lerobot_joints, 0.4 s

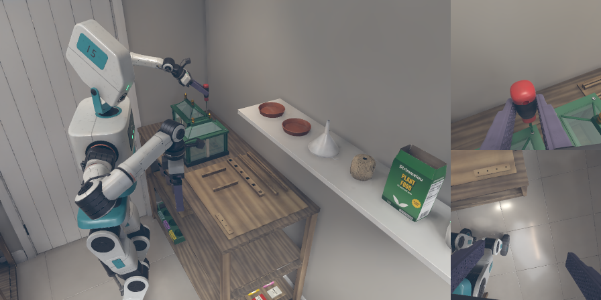R joints 159 73 -130 119 -61 106 -137, 320 -350 342, 0 0 -100, 0 -100 0, 128. L joints 21 117 -28 109 -83 32 21, 503 529 319, 74 7 -67, 10 -99 1, 32. Torso joints 392. Base. Camera 340 -1297 1159, 12 82 -56, 99 -15 0
{"right_j1.pos": 159.0, "right_j2.pos": 72.9, "right_j3.pos": -129.6, "right_j4.pos": 119.0, "right_j5.pos": -61.3, "right_j6.pos": 105.5, "right_j7.pos": -136.7, "right_grip.pos": 100, "left_j1.pos": 21.5, "left_j2.pos": 116.9, "left_j3.pos": -28.0, "left_j4.pos": 109.3, "left_j5.pos": -82.6, "left_j6.pos": 32.2, "left_j7.pos": 21.1, "left_grip.pos": 25, "t1.pos": 392.2, "forward.pos": 0.0, "left.pos": 0.0, "turn_left.pos": 0.0}

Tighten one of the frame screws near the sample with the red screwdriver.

{"right_j1.pos": 158.9, "right_j2.pos": 72.6, "right_j3.pos": -129.6, "right_j4.pos": 118.8, "right_j5.pos": -61.3, "right_j6.pos": 105.4, "right_j7.pos": -136.6, "right_grip.pos": 100, "left_j1.pos": 37.9, "left_j2.pos": 102.3, "left_j3.pos": -35.2, "left_j4.pos": 91.9, "left_j5.pos": -57.7, "left_j6.pos": 50.8, "left_j7.pos": -31.0, "left_grip.pos": 0, "t1.pos": 392.0, "forward.pos": 0.0, "left.pos": 0.0, "turn_left.pos": 0.0}
